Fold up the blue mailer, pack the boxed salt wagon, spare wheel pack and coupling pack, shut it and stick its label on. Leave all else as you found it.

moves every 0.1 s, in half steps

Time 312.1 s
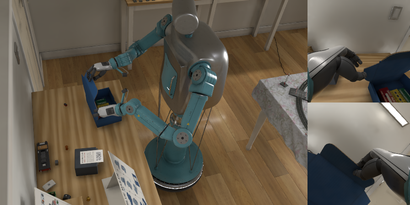C545 R437795586440576474430435471000t515540624i521551626m505552624e501803673 L455806539464571561588504548030t515475624i521431625m504431625e557792487

R510524506486500536500
R510528506486500536500e558530516
R510534506486500536500e558528510
R510536506486500536500e556526502
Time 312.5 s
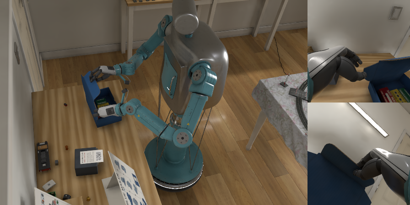C545 R439798587421551466453414481000t515540623i521551626m505553624e513809677 L455806539464571561588504548030t515475624i521431625m504431625e557792487

R510538504486500534500e546522496
R506544502486502534500e526514492
R500548500486500534500
R498548500488500534500
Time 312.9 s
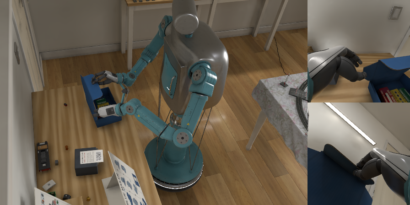C545 R441803588411524462477403491000t515540624i521552626m505553624e519812675 L455806539464571561588504548030t515475624i521431625m504431625e557792487

R498544500488500532500
R498530498492498520500
R498518498
Rm500493497
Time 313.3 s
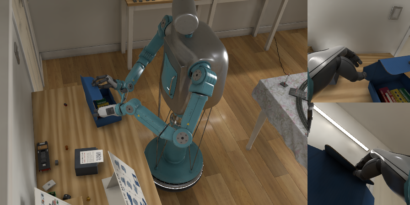C545 R441807588408506460494400498000t516539624i521552626m505552624e516812672 L455806539464571561588504548030t515475624i521431625m504431625e557792487

hold
R498510498504502494500t502520492i498483493m500495498
R500496500508502482500t501507498i500494498m500498499
R504478502514500470500t500499500i499500500m500501500
